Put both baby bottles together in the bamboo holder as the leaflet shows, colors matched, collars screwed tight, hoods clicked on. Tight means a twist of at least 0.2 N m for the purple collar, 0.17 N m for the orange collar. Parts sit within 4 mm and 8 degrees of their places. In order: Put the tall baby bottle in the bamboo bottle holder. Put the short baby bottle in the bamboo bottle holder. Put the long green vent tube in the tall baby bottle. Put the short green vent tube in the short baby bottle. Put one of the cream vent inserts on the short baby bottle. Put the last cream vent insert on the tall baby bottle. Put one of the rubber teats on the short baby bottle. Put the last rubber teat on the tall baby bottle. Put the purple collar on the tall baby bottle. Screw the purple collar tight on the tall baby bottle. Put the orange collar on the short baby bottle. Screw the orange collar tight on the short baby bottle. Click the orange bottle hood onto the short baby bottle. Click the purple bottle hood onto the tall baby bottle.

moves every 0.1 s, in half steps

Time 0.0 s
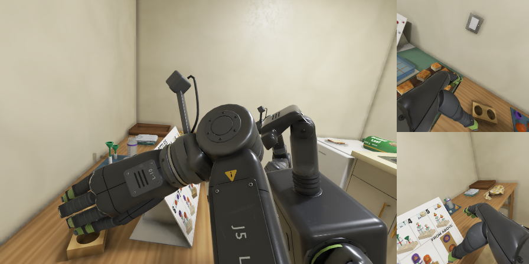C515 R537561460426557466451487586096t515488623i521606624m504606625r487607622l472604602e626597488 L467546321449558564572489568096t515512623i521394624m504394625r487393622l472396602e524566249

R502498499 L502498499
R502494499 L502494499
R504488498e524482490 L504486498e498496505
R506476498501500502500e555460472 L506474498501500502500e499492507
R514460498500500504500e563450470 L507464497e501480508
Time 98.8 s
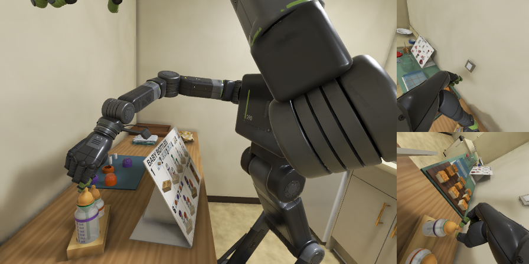C515 R430571361465594495504496400006t515531625i516560626m506544569r490541561l478540555e469505457 L456475326430558541543488590096t515512623i521394624m504394625r487393622l472396602e535507297

R457466582494536490500m500499503l500500502
R441480607492550488500t500496499m500499504r500499503
R437490615492558484500t500499500m500500502r500500502l500500502
R437494613492562484500m500500502r500500502e505478564
R441498609492562482500l501500501e507484558
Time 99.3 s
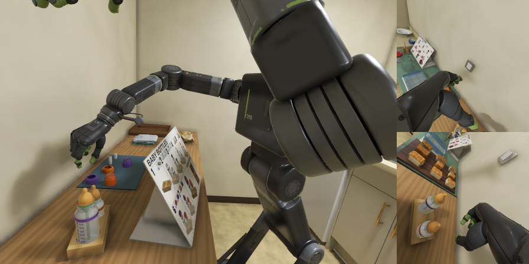C515 R416568387475597502461492408015t515526624i515568625m506543574r490541565l478540558e469498474 L456475327430558541543489590096t515512623i521394624m504394625r487393622l472396602e535507297

R441500607492564484500t500501500r500500501e507492552
R443504605492564484500l501499501e507498546
R441508607492564484500e506502540
R439510611492564484500e506508538
R437516615492562484500e506512534
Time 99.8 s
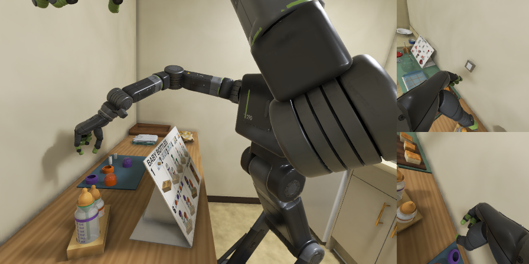C515 R403570413491600503419495442014t515526624i515568625m506543574r490540566l479539559e471497485 L456474327430558541543489590096t515512623i521394624m504394625r487393622l472396602e535507297

R437518615492560486500e504512526
R439524609494550488500
R447526599496540490500
R463530574498524494500
R475530550
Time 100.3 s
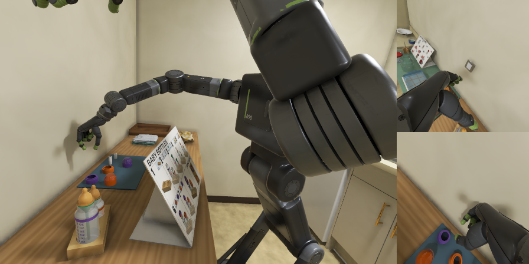C515 R391576435500600500404500472014t515526624i515568625m506543574r490540566l479539559e472502491 L456474327430558541542489590096t515512623i521394624m504394625r487393622l472396602e535507297

R488520524
hold
hold
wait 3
R504498498
R504496496
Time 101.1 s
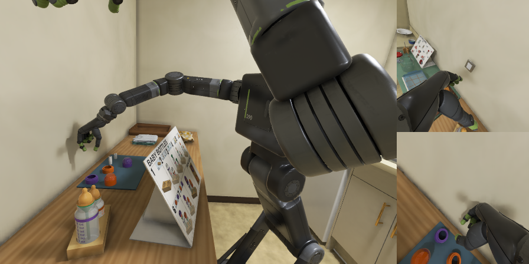C515 R390579438500600500404500473014t515526624i515568625m506543574r490540566l479539559e472504491 L456474327430558541542489590096t515512623i521394624m504394625r487393622l472396602e535507297

hold
hold
hold
R508512502
R514530502
